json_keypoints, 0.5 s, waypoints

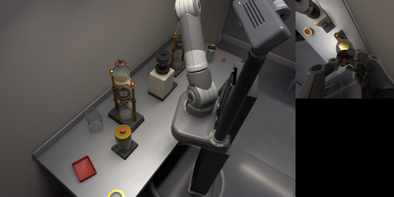R 269 -611 1287, 4 -6 -100, 56 -83 7, 13, tips 0 -18 176, 30 15 178, 0 18 179, -30 15 178. Base. Camera 93 788 2064, 18 -61 -77, -95 -30 1
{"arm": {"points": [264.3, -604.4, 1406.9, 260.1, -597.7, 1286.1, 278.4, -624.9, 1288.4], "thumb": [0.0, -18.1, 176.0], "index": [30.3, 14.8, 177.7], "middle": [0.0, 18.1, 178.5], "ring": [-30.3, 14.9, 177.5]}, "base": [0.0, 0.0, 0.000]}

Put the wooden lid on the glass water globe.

{"arm": {"points": [271.4, -603.6, 1404.9, 269.7, -602.7, 1284.5, 281.0, -619.2, 1285.9], "thumb": [0.0, -15.2, 174.9], "index": [30.3, 14.7, 177.7], "middle": [0.0, 11.6, 176.5], "ring": [-30.3, 15.0, 177.5]}}
